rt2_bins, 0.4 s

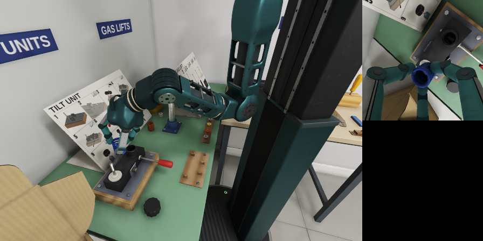R 434 45 192, 40 -3 -92, -88 29 -39, 30, tips 0 -23 151, 21 12 152, -20 12 152. Base. Camera 281 431 529, -8 -82 -57, -99 10 -1

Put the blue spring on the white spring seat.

0 142 151 127 112 133 170 229 128 128 128 128 128 127 129 128 127 128 128 128
